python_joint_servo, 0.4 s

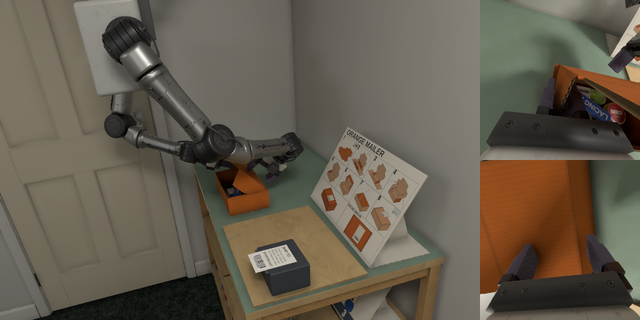R joints 28 16 -41 61 71 -101 -56, 412 -128 116, -61 42 -67, 74 0 -67, 84. L joints -24 -5 -31 93 -81 -34 79, 327 22 113, 90 3 -44, 5 -100 4, 20. Torso joints 672. Base. Camera 106 -1311 727, 18 89 -41, 97 -24 -10
right.servo_j([0.484, 0.281, -0.711, 1.064, 1.241, -1.766, -0.985])
right.gripper.move(0.084)
left.servo_j([-0.415, -0.083, -0.548, 1.630, -1.416, -0.590, 1.382])
left.gripper.move(0.020)
torso.move(0.672)
base.move(0.000, 0.000, 0.000)

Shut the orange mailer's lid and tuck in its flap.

right.servo_j([0.481, 0.282, -0.711, 1.068, 1.238, -1.762, -0.984])
left.servo_j([-0.444, -0.079, -0.557, 1.662, -1.418, -0.597, 1.370])
